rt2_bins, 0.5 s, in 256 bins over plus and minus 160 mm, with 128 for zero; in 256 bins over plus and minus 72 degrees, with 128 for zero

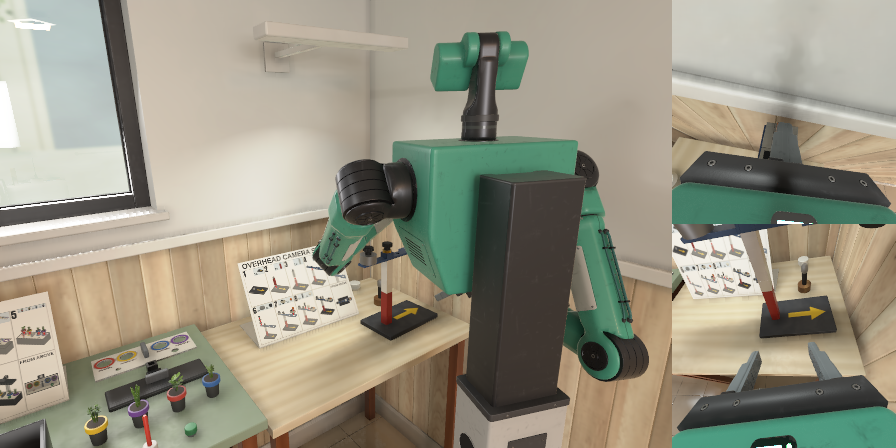R 357 -116 196, 66 39 -64, 51 -86 0, 69. L 629 -197 343, 32 -70 -64, -91 -41 -1, 0. Base. Camera -729 503 766, 94 -22 -26, -24 -97 -3

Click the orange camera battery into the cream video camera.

0 128 128 128 128 128 128 95 128 129 118 128 128 128 255 128 128 128
